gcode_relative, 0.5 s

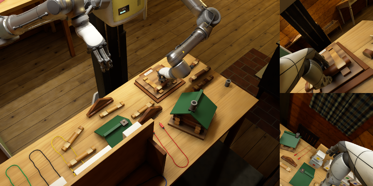R 403 -393 476, 0 0 -100, 100 0 0, 104, tips 9 -10 133, 25 112 135, 7 113 135, -11 113 131. L 416 11 42, -1 1 -100, 100 -1 -1, 20, tips 16 -33 134, 26 -69 135, 6 -69 135, -11 -47 60. Base. Camera 1086 -797 1194, -48 43 -77, 67 74 0

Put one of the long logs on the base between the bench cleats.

T2 G91 G1 X-0.2 Y0.1 Z-6.0 A0.0 B0.0 C0.0 S5.7
T2 M100 (thumb) 0.5 22.7 9.5
T2 M100 (index) 2.0 -12.2 4.3
T2 M100 (middle) 0.8 -11.0 5.1
